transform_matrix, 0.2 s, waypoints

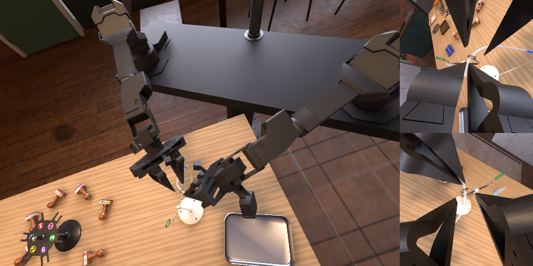R 580 -41 1007, 53 49 -69, 85 -32 43, 30. L 593 2 1005, 52 -64 -56, -71 4 -70, 3. Camera 615 123 1495, -35 -28 -90, -33 93 -16
right matrix: 0.008 0.846 0.533 0.580 0.811 -0.317 0.492 -0.041 0.585 0.428 -0.689 1.007; gripper: 0.030
left matrix: -0.475 -0.709 0.521 0.593 -0.766 0.041 -0.642 0.002 0.433 -0.704 -0.563 1.005; gripper: 0.003

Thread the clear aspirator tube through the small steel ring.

right matrix: 0.012 0.848 0.529 0.579 0.812 -0.317 0.490 -0.042 0.583 0.424 -0.693 1.002
left matrix: -0.475 -0.709 0.521 0.594 -0.766 0.040 -0.642 0.002 0.434 -0.704 -0.562 1.005; gripper: 0.000
